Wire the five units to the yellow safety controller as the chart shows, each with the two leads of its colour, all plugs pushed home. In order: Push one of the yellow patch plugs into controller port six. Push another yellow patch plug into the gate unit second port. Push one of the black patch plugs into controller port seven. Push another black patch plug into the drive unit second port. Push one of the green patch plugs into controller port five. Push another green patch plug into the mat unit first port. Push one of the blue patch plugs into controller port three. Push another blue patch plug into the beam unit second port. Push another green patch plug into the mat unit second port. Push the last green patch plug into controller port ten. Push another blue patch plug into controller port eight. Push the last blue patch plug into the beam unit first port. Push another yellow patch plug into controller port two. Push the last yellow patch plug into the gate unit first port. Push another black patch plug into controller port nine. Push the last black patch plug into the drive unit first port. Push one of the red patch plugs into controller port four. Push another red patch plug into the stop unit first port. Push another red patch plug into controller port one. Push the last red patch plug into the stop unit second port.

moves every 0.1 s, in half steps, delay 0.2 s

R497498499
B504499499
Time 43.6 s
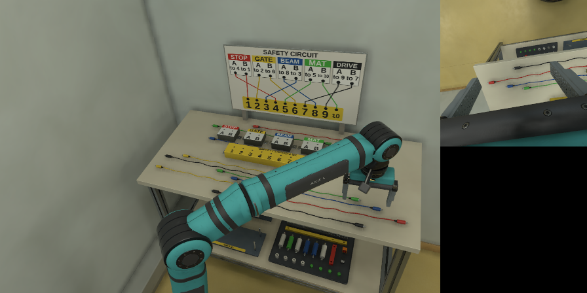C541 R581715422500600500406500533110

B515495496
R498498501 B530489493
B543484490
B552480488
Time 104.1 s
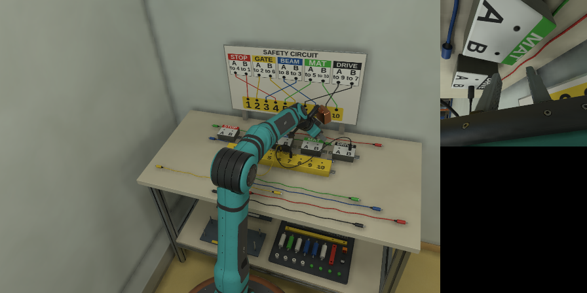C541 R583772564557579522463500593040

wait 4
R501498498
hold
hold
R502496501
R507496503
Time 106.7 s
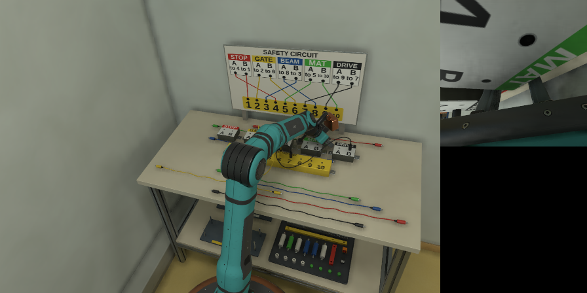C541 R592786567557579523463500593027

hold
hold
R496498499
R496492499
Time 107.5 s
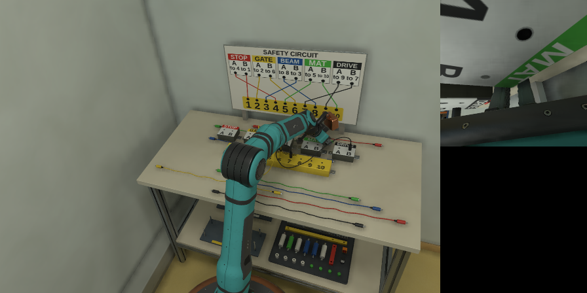C541 R592784567557579523463500593012

R499418497
R498412499
R498402499500498500500
R496396499500496500500
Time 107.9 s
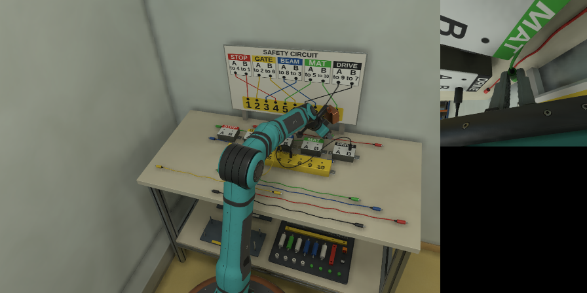C541 R592774567557579523463500593012

R491394496499488504500
R479398494495474511500
R465410490490456518500
R449430487484438526500
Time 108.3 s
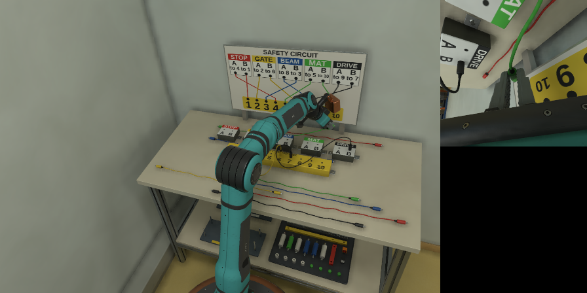C541 R592759567555580524460500592012

R438454485478424529500
R430472483472416532500
R427486483468410531500
R425492482465408527500
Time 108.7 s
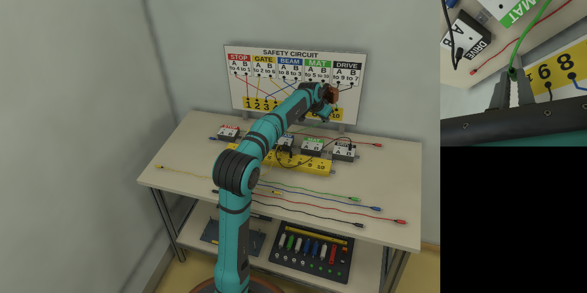C541 R585749565536588531433502575012

R425496483462408523500
R426498482458408519500
R426500481455408511500
R425500481454408506500
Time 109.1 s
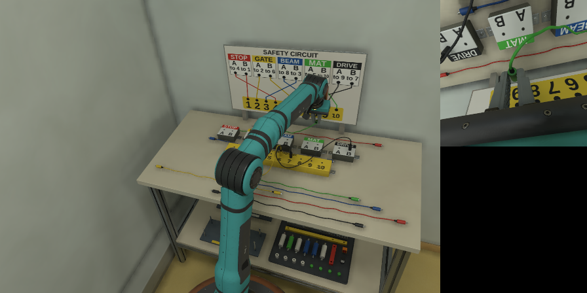C541 R574747563511596524406501535012

R424498481453408500500
R425498480454410496500
R425498480455410491500
R426498481456410485500
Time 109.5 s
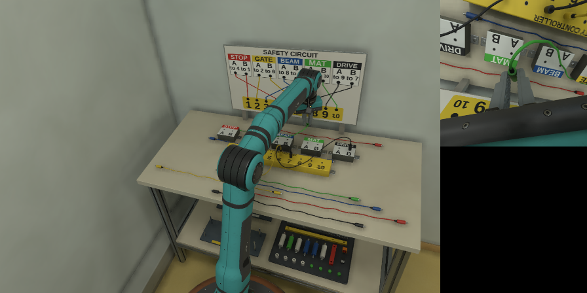C541 R564747560501600506400502493012

R427498480459410478500
R425498480462410473500
R427498480465410469500
R427498482469410465500
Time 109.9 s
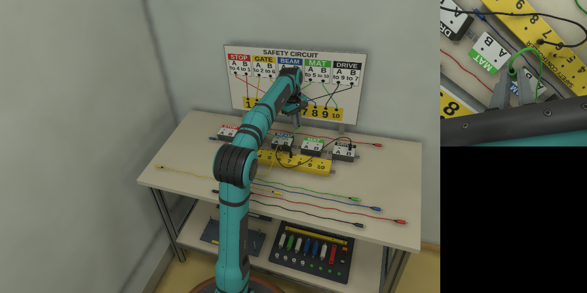C541 R551748557513598483419501442012

R428496480475408463500
R427496480480408460500
R426496480485408458500
R427498481490410456500
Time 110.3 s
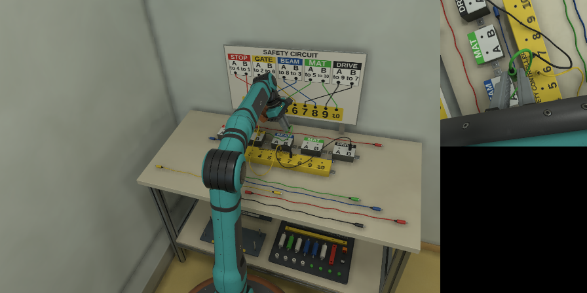C541 R540748555540590481456500410012

R429506483498410455500
R432516482503410457500
R441534484507416460500
R453556486509426467500
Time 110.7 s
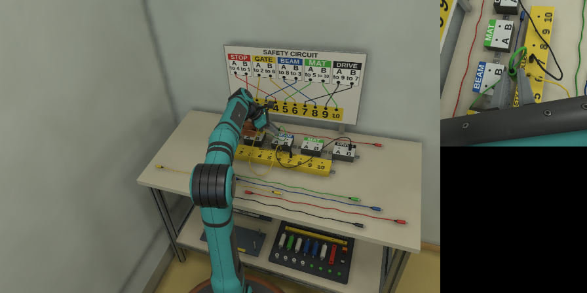C541 R529748552564576502503500400012

R467572491507444475500
R481576494507462485500
R491566496
R497546497
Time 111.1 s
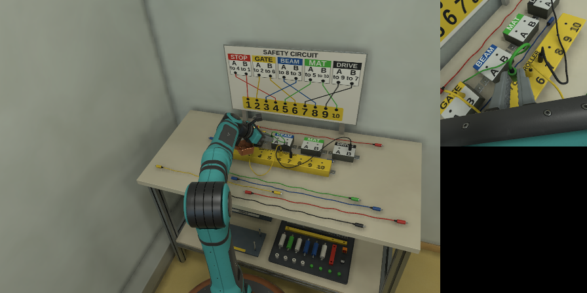C541 R522756550571563530539500408012

R499526497
hold
hold
hold
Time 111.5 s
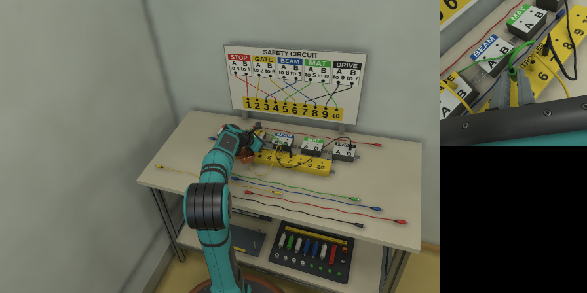C541 R522764550570562536545500411012

hold
R499510497
R499524497
R499532497
R499532497
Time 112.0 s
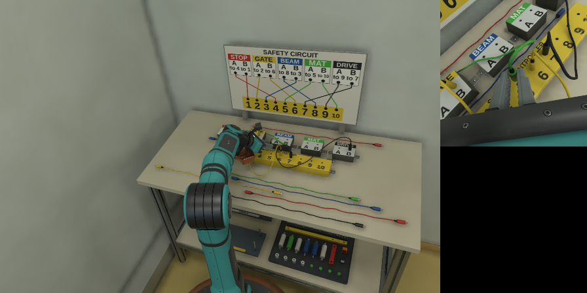C541 R522765550570562535545500411012

R499528497
R499526497
R499526497
R501526498
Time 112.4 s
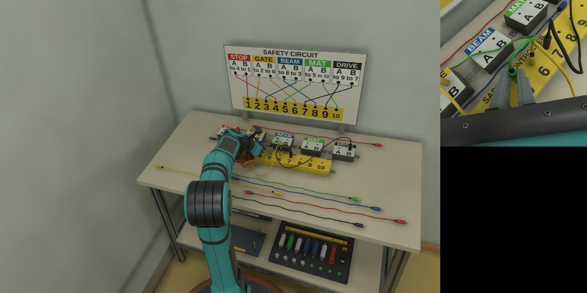C541 R522770550570562536545500411012

R501526498
R501526498
hold
hold
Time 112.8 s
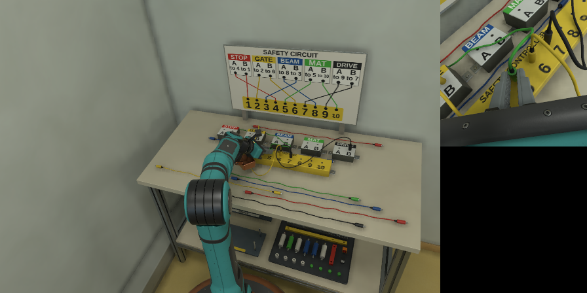C541 R521773550571561536545501411012

hold
hold
R501506498
R501498498498500504510
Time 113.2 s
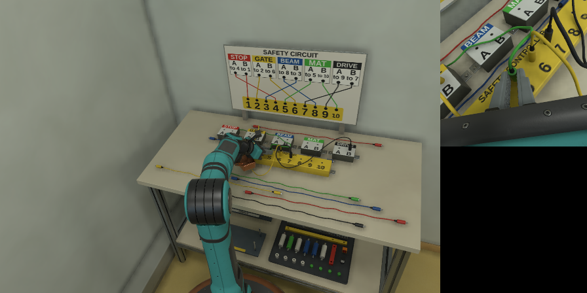C541 R521773550571560536545500411012

R501496498498500504508
hold
hold
R499494497
R497492496
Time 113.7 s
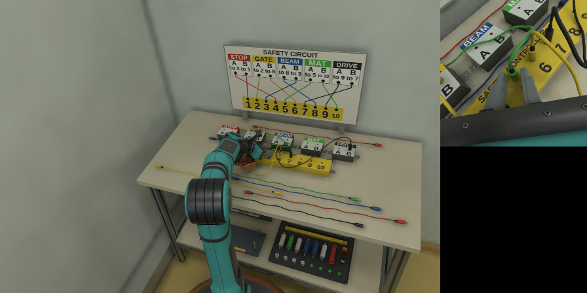C541 R522774550571561536545500411022

R496486496
R488470492
R481454488
R475434487
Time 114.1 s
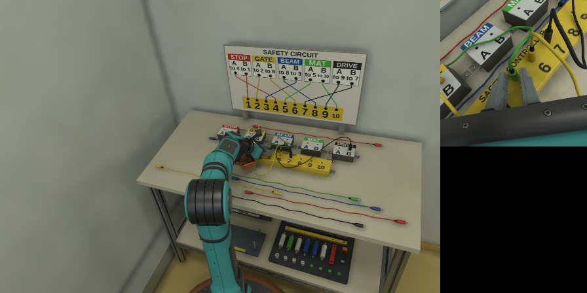C541 R521773550570561536545500411020

R474420485
R479412487
R484410492499500502500
R483414507496504507500
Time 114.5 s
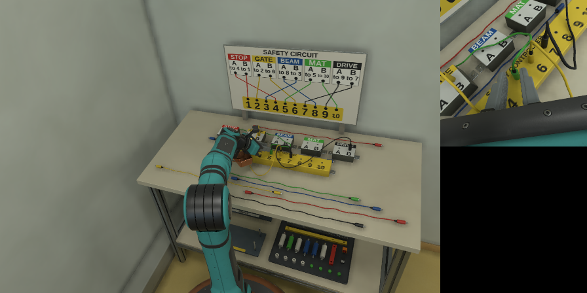C541 R519766549570561536545500411020

R477426524492510516504
R460448554486522533500
R441468580481532549500
R424484604477542564500
